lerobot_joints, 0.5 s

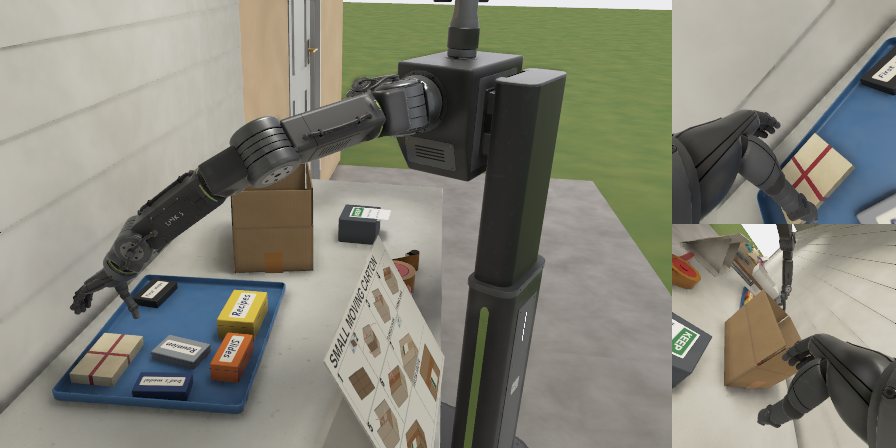R joints 77 53 -91 69 -34 66 77, 558 -231 246, 14 35 -93, -11 94 33, 70, tips 13 -2 104, 17 80 105, 4 81 105, -10 82 102, -23 82 89. L joints 76 79 -119 60 128 -16 -20, 446 652 112, -1 -1 -100, -94 -33 1, 81, tips 13 18 99, 17 -97 99, 3 -97 101, -11 -98 98, -24 -95 81. Torso joints 796. Base. Camera -515 1209 746, 55 -74 -40, -80 -60 1
{"right_j1.pos": 77.1, "right_j2.pos": 52.6, "right_j3.pos": -90.9, "right_j4.pos": 68.9, "right_j5.pos": -33.6, "right_j6.pos": 66.1, "right_j7.pos": 77.5, "right_grip.pos": 87, "right_thumb_x.pos": 12.5, "right_thumb_y.pos": -2.0, "right_thumb_z.pos": 104.2, "right_index_x.pos": 17.4, "right_index_y.pos": 80.1, "right_index_z.pos": 105.3, "right_middle_x.pos": 3.6, "right_middle_y.pos": 80.6, "right_middle_z.pos": 105.1, "right_ring_x.pos": -10.0, "right_ring_y.pos": 81.5, "right_ring_z.pos": 102.1, "right_little_x.pos": -23.1, "right_little_y.pos": 81.5, "right_little_z.pos": 89.1, "left_j1.pos": 75.9, "left_j2.pos": 78.8, "left_j3.pos": -119.4, "left_j4.pos": 60.2, "left_j5.pos": 127.7, "left_j6.pos": -16.0, "left_j7.pos": -19.7, "left_grip.pos": 100, "left_thumb_x.pos": 13.1, "left_thumb_y.pos": 18.2, "left_thumb_z.pos": 99.3, "left_index_x.pos": 17.3, "left_index_y.pos": -96.7, "left_index_z.pos": 99.5, "left_middle_x.pos": 3.3, "left_middle_y.pos": -97.3, "left_middle_z.pos": 100.9, "left_ring_x.pos": -10.9, "left_ring_y.pos": -97.6, "left_ring_z.pos": 98.1, "left_little_x.pos": -23.9, "left_little_y.pos": -94.7, "left_little_z.pos": 80.8, "t1.pos": 795.8, "forward.pos": 0.0, "left.pos": 0.0, "turn_left.pos": 0.0}

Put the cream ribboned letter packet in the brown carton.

{"right_j1.pos": 77.1, "right_j2.pos": 52.6, "right_j3.pos": -90.9, "right_j4.pos": 69.0, "right_j5.pos": -33.6, "right_j6.pos": 66.1, "right_j7.pos": 77.4, "right_grip.pos": 87, "right_thumb_x.pos": 12.4, "right_thumb_y.pos": -2.3, "right_thumb_z.pos": 103.9, "right_index_x.pos": 17.4, "right_index_y.pos": 80.1, "right_index_z.pos": 105.3, "right_middle_x.pos": 3.6, "right_middle_y.pos": 80.4, "right_middle_z.pos": 105.1, "right_ring_x.pos": -10.5, "right_ring_y.pos": 82.1, "right_ring_z.pos": 102.3, "right_little_x.pos": -23.4, "right_little_y.pos": 82.2, "right_little_z.pos": 88.7, "left_j1.pos": 64.0, "left_j2.pos": 72.0, "left_j3.pos": -115.6, "left_j4.pos": 48.8, "left_j5.pos": 135.3, "left_j6.pos": -11.1, "left_j7.pos": -16.0, "left_grip.pos": 100, "left_thumb_x.pos": 13.0, "left_thumb_y.pos": 17.7, "left_thumb_z.pos": 98.6, "left_index_x.pos": 17.3, "left_index_y.pos": -96.8, "left_index_z.pos": 99.4, "left_middle_x.pos": 3.3, "left_middle_y.pos": -97.3, "left_middle_z.pos": 101.3, "left_ring_x.pos": -10.9, "left_ring_y.pos": -97.4, "left_ring_z.pos": 97.7, "left_little_x.pos": -24.0, "left_little_y.pos": -94.8, "left_little_z.pos": 81.1, "t1.pos": 796.1, "forward.pos": 0.0, "left.pos": -0.1, "turn_left.pos": 0.0}
